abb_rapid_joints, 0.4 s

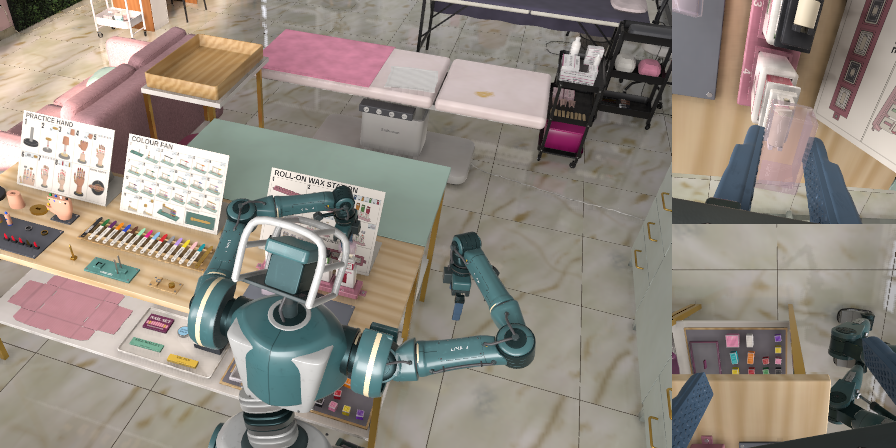R joints 142 71 -124 111 -71 100 -67, 377 -359 242, 0 -2 -100, -97 -23 0, 110. L joints 104 12 -95 73 -82 85 -30, 544 11 194, 15 -7 -99, 99 0 15, 30. Torso joints 341. Base. Camera -857 -374 1466, 74 23 -63, 32 -95 4
T_ROB_R: MoveAbsJ [142.3,71.2,-124.3,111.3,-70.8,99.9,-66.5], vmax, fine, tool0;
T_ROB_R: g_MoveTo 110.0;
T_ROB_L: MoveAbsJ [104.1,12.3,-94.9,73.0,-81.9,84.7,-29.7], vmax, fine, tool0;
T_ROB_L: g_MoveTo 29.6;
Set_torso [340.5];
Set_base [0.0,0.0,0.0];

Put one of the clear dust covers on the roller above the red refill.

T_ROB_L: MoveAbsJ [103.4,12.6,-95.2,74.0,-82.5,83.9,-29.0], vmax, fine, tool0;
T_ROB_L: g_MoveTo 19.8;
